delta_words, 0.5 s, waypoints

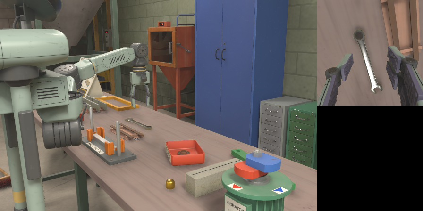R -94 340 1505, 0 100 0, -95 0 -31, 56. Base. Camera 469, -1 23 97, 100 2 0

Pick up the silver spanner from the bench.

R left 29 down 11 away 77 tipaway 1 ccw 13 B500500500
